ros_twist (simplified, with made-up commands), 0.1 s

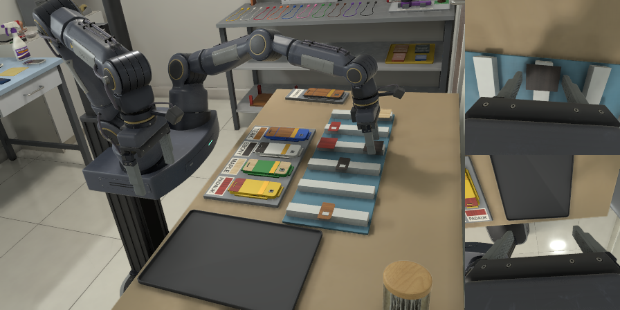R 340 -466 228, 0 0 -100, 1 -100 0, 110. L 711 58 36, 16 1 -99, 1 -100 0, 73. Base. Camera 866 -1118 712, -40 77 -50, 91 38 -14

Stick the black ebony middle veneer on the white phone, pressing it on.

right_twist: {linear: {x: 0.000, y: 0.000, z: 0.000}, angular: {x: 0.00, y: 0.00, z: 0.00}}
right_gripper: {position: 0.110}
left_twist: {linear: {x: 0.000, y: 0.000, z: 0.000}, angular: {x: 0.00, y: 0.00, z: 0.00}}
left_gripper: {position: 0.073}
cmd_vel: {linear: {x: 0.000, y: 0.000}, angular: {z: 0.00}}
